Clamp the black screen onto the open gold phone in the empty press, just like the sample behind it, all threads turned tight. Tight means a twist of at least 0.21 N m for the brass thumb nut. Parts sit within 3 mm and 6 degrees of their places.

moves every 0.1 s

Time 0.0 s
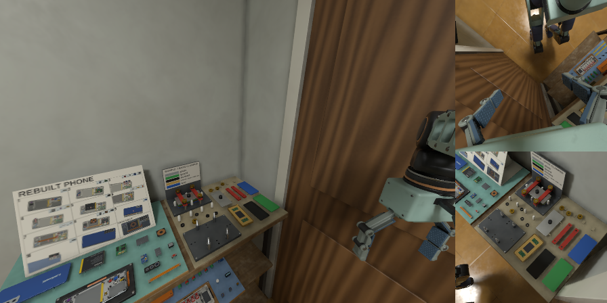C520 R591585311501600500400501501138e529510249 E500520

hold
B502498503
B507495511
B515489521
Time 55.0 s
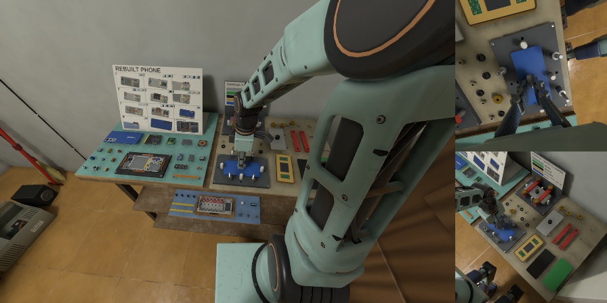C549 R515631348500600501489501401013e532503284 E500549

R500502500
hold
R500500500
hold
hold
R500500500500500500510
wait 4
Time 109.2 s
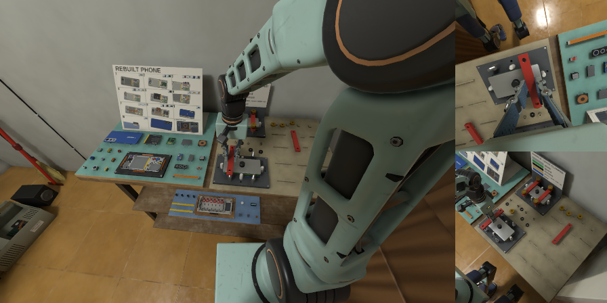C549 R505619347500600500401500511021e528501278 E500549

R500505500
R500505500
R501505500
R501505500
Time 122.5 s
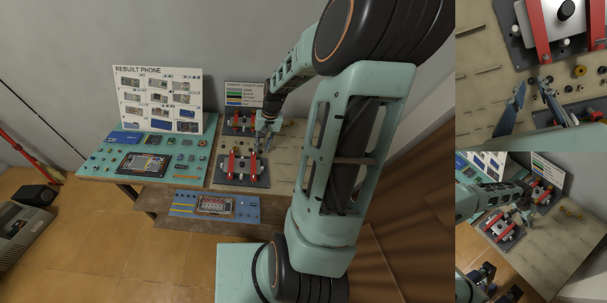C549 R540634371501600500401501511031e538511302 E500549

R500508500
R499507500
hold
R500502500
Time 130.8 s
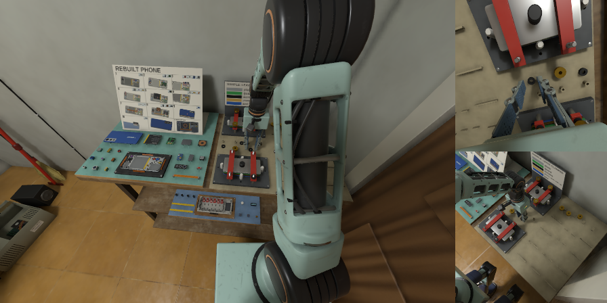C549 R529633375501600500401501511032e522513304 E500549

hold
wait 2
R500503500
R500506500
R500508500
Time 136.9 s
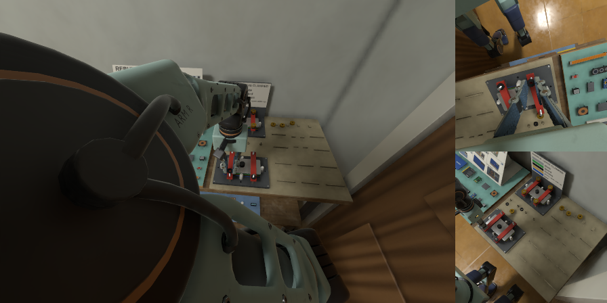C549 R503618332500600499401500511018e482515254 E500549

R500506500
R500506500
R500505500
R500505500
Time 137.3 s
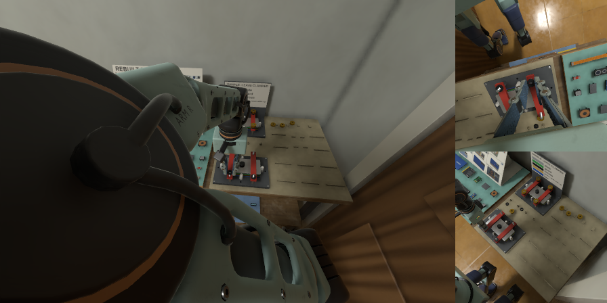C549 R503621332500600499401500511018e481515255 E500549

R500506500
R500506499
R500505500
R500505500
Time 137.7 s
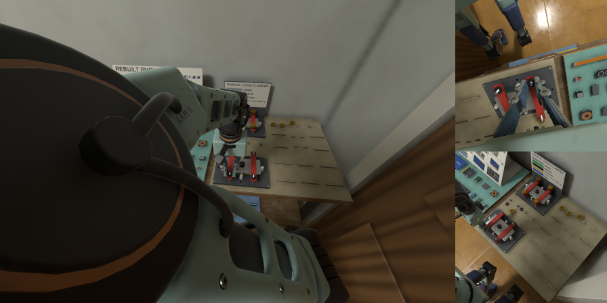C549 R503623332500600499401500511018e481515256 E500549

R500505500
hold
hold
R500500500500500500510
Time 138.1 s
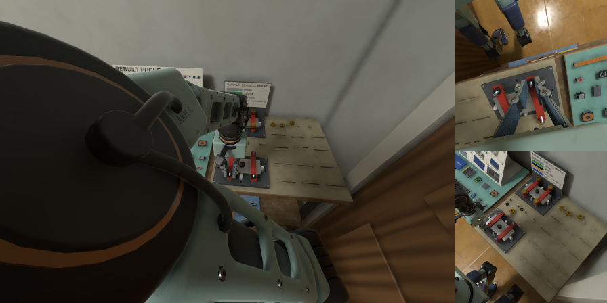C549 R503625332500600499401500511018e481515257 E500549

R500500500500500500508
hold
hold
hold
hold
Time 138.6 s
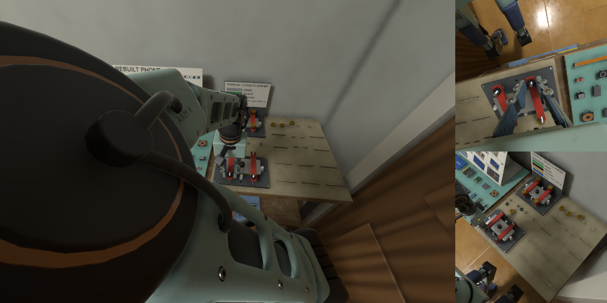C549 R503625332500600499401500511026e481515257 E500549

R500494500
R500488502
R498484512500499500500
R496484525500498500500
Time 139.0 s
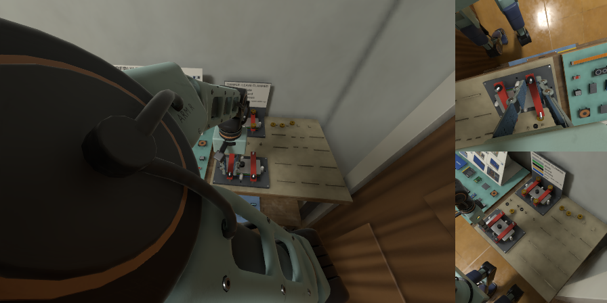C549 R502620334500600500401500510026e482515257 E500549

R494488539500497500500e495505531
R493493548500497500503e492510542
R492497553500496500500e492514546
R492500552500496500505e493516545
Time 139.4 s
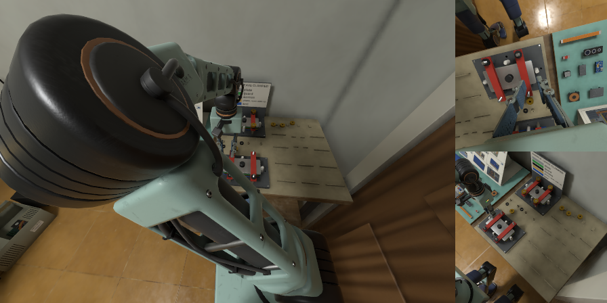C549 R500616350501600499400501506029e479518273 E500549

R493504552501496500500e493519545
R493511551501496501500e494522544
R493522545501497501500e495525541
R494531537502497501500e495525535
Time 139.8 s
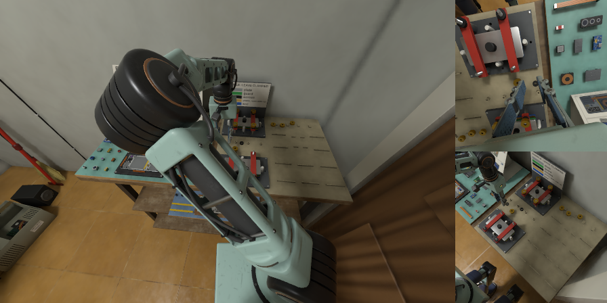C549 R497621375501600498400501500031e476528293 E500549

R496532522
R499528510
R499518503501499500500
R499509501
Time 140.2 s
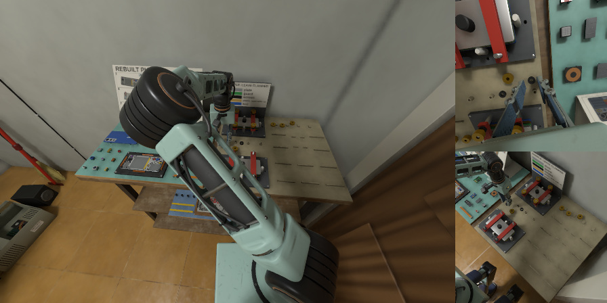C549 R496633381500600499400500498031e475535300 E500549

hold
hold
hold
hold
hold
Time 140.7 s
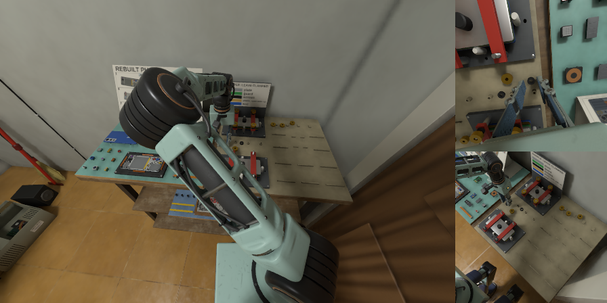C549 R496633381500600500400500498031e475535300 E500549

R500503500
R500506500
R500508499
R500507499
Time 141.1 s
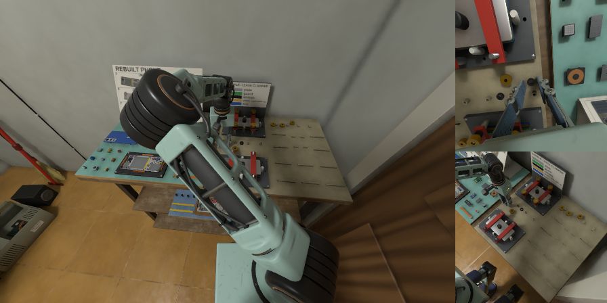C549 R496635381500600500400500498031e475536301 E500549

R500505500
hold
R500500500
R500499500500501500481
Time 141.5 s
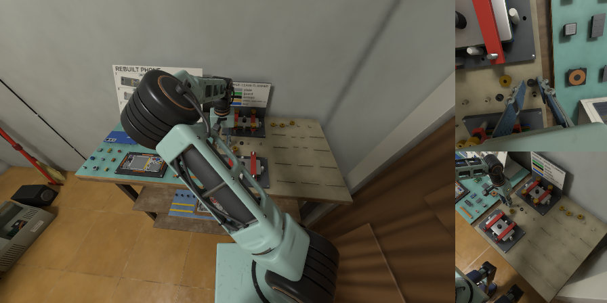C549 R496636381500600500400500498031e475536301 E500549

hold
R500500500
hold
hold
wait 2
